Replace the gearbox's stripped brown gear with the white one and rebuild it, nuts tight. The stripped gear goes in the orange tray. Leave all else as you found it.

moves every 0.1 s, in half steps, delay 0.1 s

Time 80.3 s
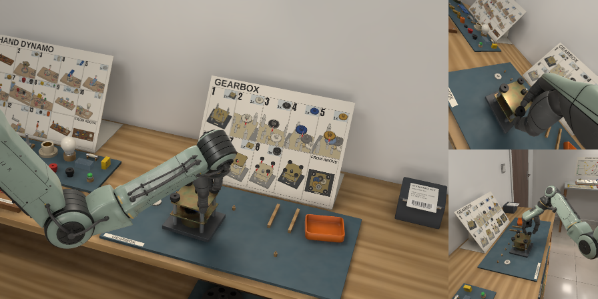C532 R500742573500600501502499600015t520533648i520580650m508553582r486549573e430714517

R499502502500572500500m500500502r500500501
R497502501501572498500m500500502
R497500501501572498500m500500503r500500502
R497498501501572498500t500499500i499500500m500499504r500500503
R499500502498572499500m500499504r500500503
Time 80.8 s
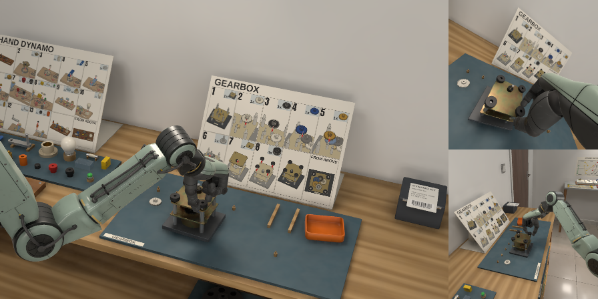C532 R500742574501600502566498575015t520532648i520580650m508553585r486549576e414722514

R499502502498570499500m500500503r500500503
R499502502498568499500m500501502
R499500502498570499500
R499500502498572499500
R499500502500572500500
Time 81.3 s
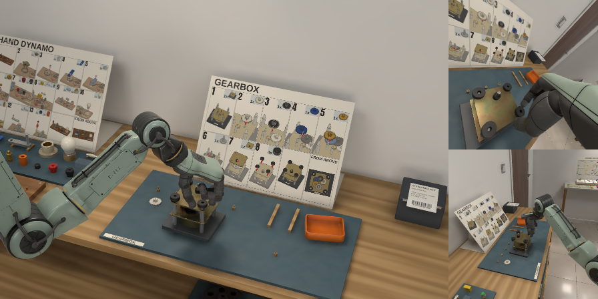C532 R500742574502600501599498517016t520532648i520581650m508553589r486549580e407723517

R501502503499572502500t500501500i500498500m500500501
R501502503497572501500t500504500i501495500
R499500502497572501500i501495500
R498500503499572502500t500504500
R501500503499558502500t500502500i500497499
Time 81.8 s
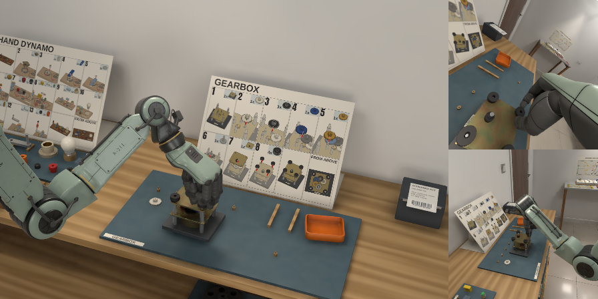C532 R499742574502600500586498450011t519534648i521577650m508553590r486549580e412719528

R499500502497504501500t501507498i501491497m500500497r500500497
R498500499497450501500t502512497i502486496m500499496r500500496
R498498496499430502500t502513496i502486496
R498498499500428500500t500513496i502486496m500500496r500500497
R498500499500426500500i502485496m500500496r500500497
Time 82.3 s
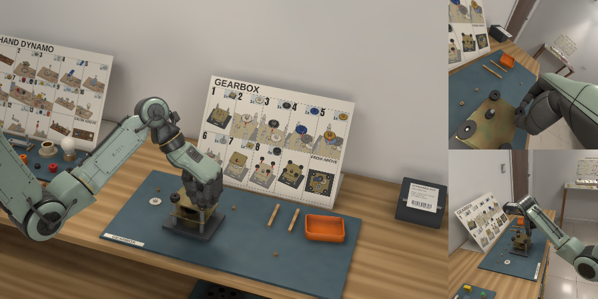C532 R500742574502600499595498469008t522536648i521575650m508552586r486549576e411720527

R498500499500426500500m500500496r500500497
R499498497502428501500m500500496r500501497
R499498497502428501500m500500496r500501497
R499500497502428501500
R499500497502430501500m500501497r500501497
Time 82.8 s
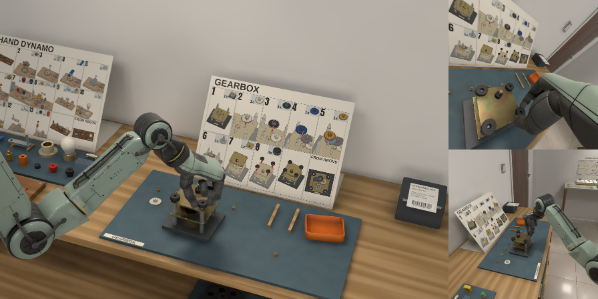C532 R500742574502600500593498537008t521536648i521576650m508552579r486550571e407723517

R499500497500428500500
R499500497500426500500
R501500498502428501500m500501498r500501499
R501500498501428503500
R502498497499426502500
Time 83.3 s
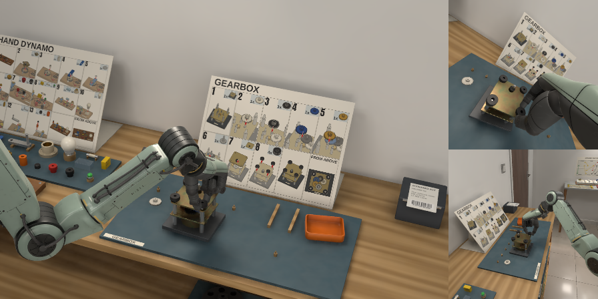C532 R500742574502600501548498588009t520537648i521576650m508554576r486551568e415721514

R502498497499426502500
R501498498501426503500
R501496498501428503500
R502496497499428502500
R502496497500432500500
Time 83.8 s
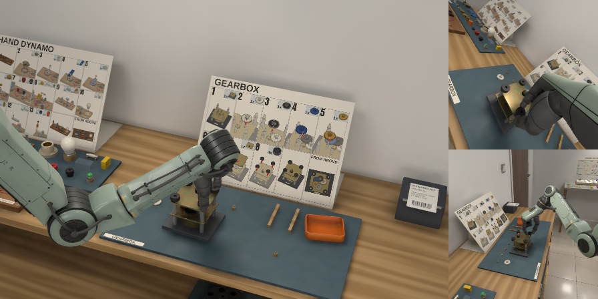C532 R500742574500600502481498598009t520537648i521576650m508554575r486551568e432713517

R501494498502458501500
R501492498499484502500
hold
hold
hold
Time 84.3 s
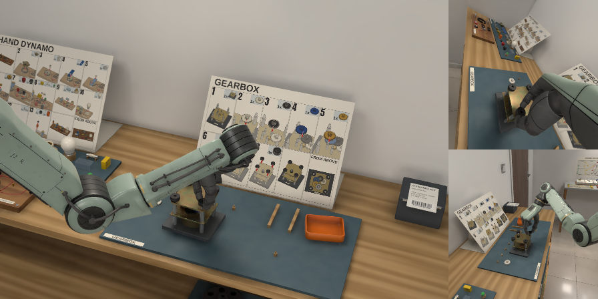C532 R500741574500600502456498590009t519536648i521575650m508554575r486551568e440707520

hold
R500500500
hold
R501492498
R503484499500502500500
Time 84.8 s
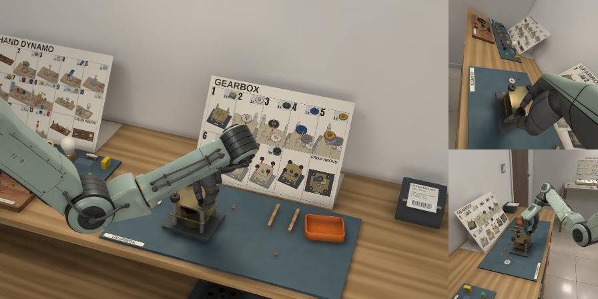C532 R500741574499600501456498590009t519536648i521575650m508554575r486551568e441707520

R507486497500508500500
R514492492500514500500
R524502487500526500500
R532512482500536500500
R539522477500544500500
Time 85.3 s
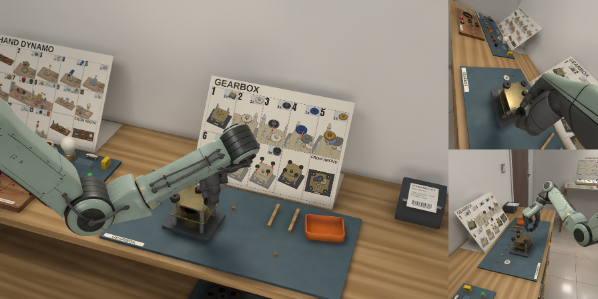C532 R504739571499600502470498596009t519536648i521575650m508554575r486551568e441708519

R543528474501552498500
R545532475501556498500
R546532474501556498500
R546532474501554498500
R546532474501554498500
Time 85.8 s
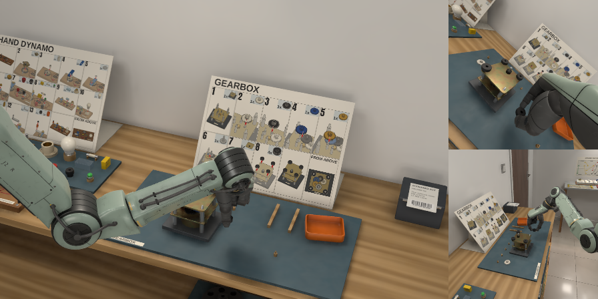C532 R517747564500600502520498598009t519536648i521575650m508554575r486551568e436712513

R548532475499556497500
R548532475498556499500
R545532475499554497500
R541530478499550497500
R531526483499540497500
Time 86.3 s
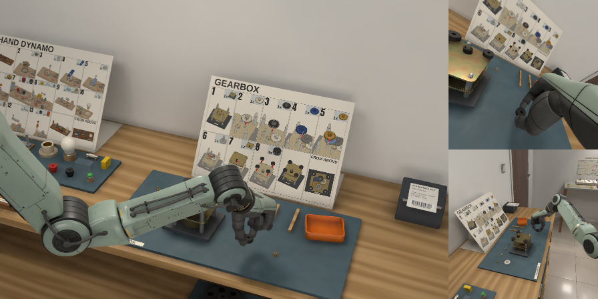C532 R530756557501600502566498575009t519536648i521575650m508554575r486551568e431715511

R522522487499530497500
R511526493498516499500
R505530499
R503526499
R500518500501500498500
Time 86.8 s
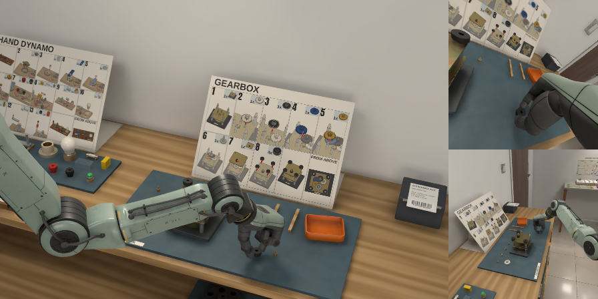C532 R534763554501600501579498561009t519536648i521575650m508554575r486551568e429716511

hold
hold
R500500500
hold
Rt501509498i502488496
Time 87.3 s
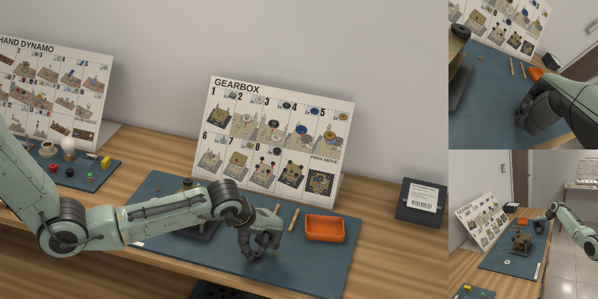C532 R534765554502600502579498561009t519536648i521575650m508554575r486551568e429716511

Rt500503499i501496499
Rt500500499i500501500
Rt500500499
Ri499501500
Rt500499500i500501500
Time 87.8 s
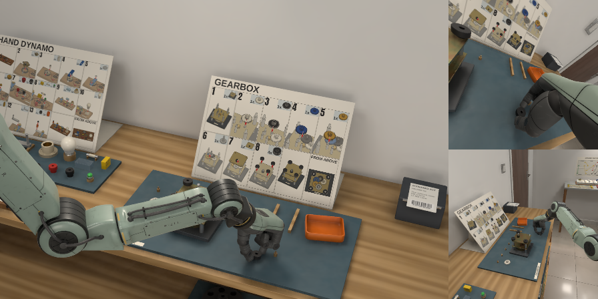C532 R534765554502600502579497561012t519534647i521577650m508554575r486551568e429716511

Rt500497501i499503500
Rt500496501
Rt500498501i499503500m500499503r500499502
Ri500502500m500498508r500499506
Rm500498509r500497508
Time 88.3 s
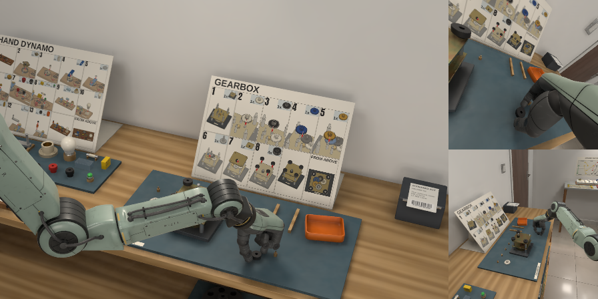C532 R534765554502600502579497561017t519531648i520581650m508553577r486551569e429716511

Rm499500506r500498508
R500498500m500500503r500499505
R500490500m500500503r500500503
R499480502t501499500i500501499m500500503
R494472506500502500500t500496500i499503499m500500503r500500501
